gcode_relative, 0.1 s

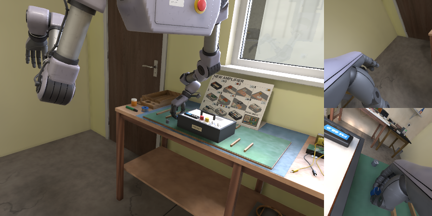R 397 -402 28, 0 0 -100, 14 99 0, 14, tips 15 31 124, 22 61 126, 5 60 125, -11 40 64, -27 38 58. L 440 320 353, 0 0 -100, -100 0 0, 96, tips 15 12 123, 26 -105 124, 5 -106 125, -16 -106 122, -40 -102 103. Base. Camera -635 444 536, 77 -54 -32, -55 -83 7

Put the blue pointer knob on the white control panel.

T1 G91 G1 X0.0 Y-0.1 Z7.0 A0.0 B0.0 C0.0 S0.3
T1 M100 (index) 0.0 -2.2 -1.2
T1 M100 (middle) 0.0 -2.6 -0.8
T1 M100 (ring) 0.0 0.1 -1.8
